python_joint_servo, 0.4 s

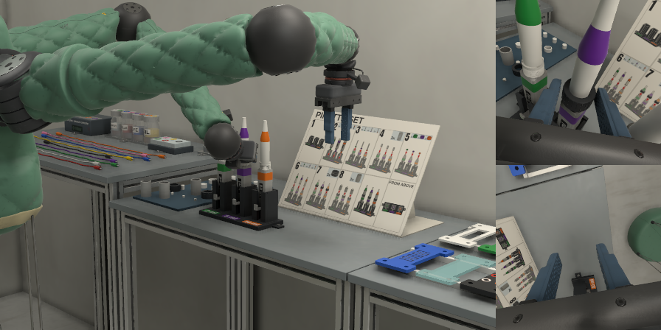R joints 122 66 -121 106 -79 85 -58, 727 -466 273, 0 0 -100, -100 -7 0, 46. L joints 104 1 -121 104 50 -109 -42, 753 -106 167, 77 52 -37, 56 -83 -1, 44. Torso joints 707. Camera -620 -1730 591, 64 74 -20, 76 -65 0
right.servo_j([2.138, 1.154, -2.118, 1.855, -1.373, 1.484, -1.013])
right.gripper.move(0.046)
left.servo_j([1.808, 0.011, -2.106, 1.814, 0.875, -1.898, -0.729])
left.gripper.move(0.044)
torso.move(0.707)

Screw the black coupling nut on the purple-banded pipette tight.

right.servo_j([2.138, 1.154, -2.117, 1.856, -1.373, 1.484, -1.012])
left.servo_j([1.819, -0.025, -2.117, 1.760, 0.979, -1.935, -0.665])
